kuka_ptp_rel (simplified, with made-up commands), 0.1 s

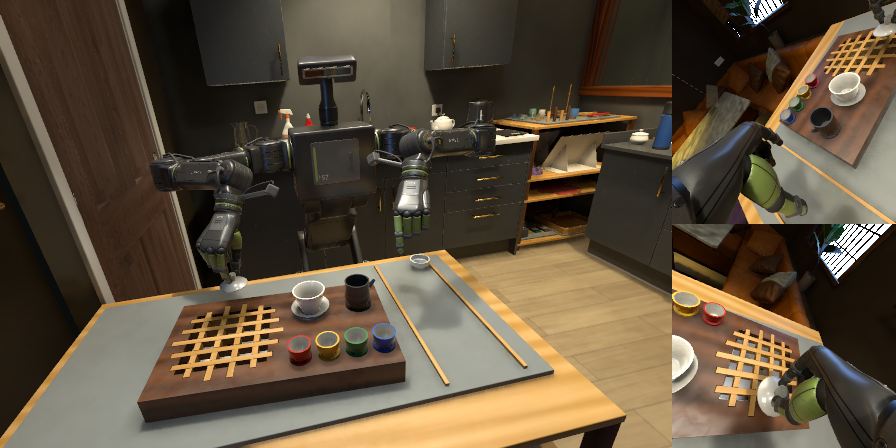R joints 93 63 -88 109 58 -83 74, 520 -331 163, 0 0 -100, 89 -45 0, 6, tips 15 32 124, 16 60 126, 7 45 63, -10 43 56, -22 41 51. L joints 97 34 -87 97 74 -66 38, 543 63 195, 0 1 -100, -87 50 1, 58, tips 15 3 125, 15 -97 125, 6 -43 74, -10 -40 66, -22 -39 59. Torso joints 349. Base. Camera 1191 -202 536, -91 15 -39, 20 98 -7

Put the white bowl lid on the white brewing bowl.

R: PTP_REL {A1 0.56, A2 -3.43, A3 -0.61, A4 -0.80, A5 0.10, A6 -0.64, A7 1.42}
R: GRIP(0.0)
L: PTP_REL {A1 -0.09, A2 0.02, A3 -0.06, A4 0.06, A5 -0.12, A6 0.09, A7 0.07}
SET_torso({t1 1.1})
